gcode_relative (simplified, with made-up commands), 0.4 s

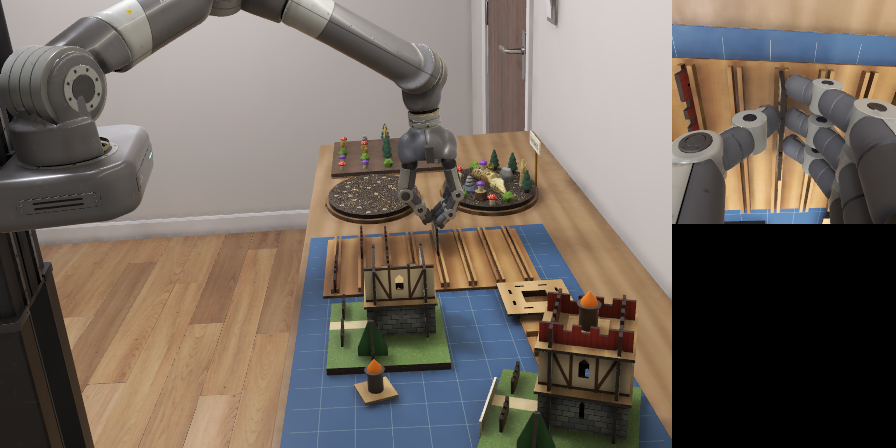R 672 193 76, 6 -1 -100, 99 -14 6, 1, tips 0 -15 177, 30 9 179, 0 10 179, -30 10 179. Base. Camera 357 -1173 624, 8 92 -37, 99 -12 -8

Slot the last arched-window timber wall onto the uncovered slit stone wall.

G91 G1 X-0.4 Y-0.7 Z12.7 A-0.1 B-0.2 C1.0 S0.0
M100 (thumb) 0.0 18.6 -10.5
M100 (index) 0.0 -8.1 -5.2
M100 (middle) 0.0 -10.6 -4.0
M100 (ring) 0.0 -8.2 -4.4
